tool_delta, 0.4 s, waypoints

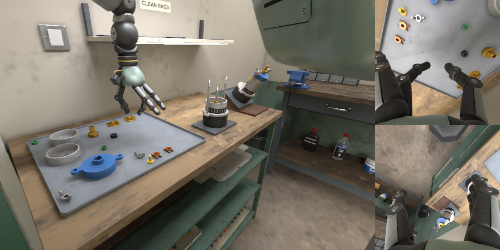R 392 -19 608, 0 100 0, -100 0 -2, 126, tips 0 -75 145, 23 74 147, 0 74 147, -23 74 147. L -183 214 607, 0 100 -1, -96 1 27, 29, tips 0 24 145, 23 -101 131, 0 -22 147, -23 -102 129. Base. Camera 343, 1 40 92, 100 -2 0

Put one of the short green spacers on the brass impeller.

R500500500500500500500 L580584577500500500501t500500500i500498498m500500500r500500500 B500500500
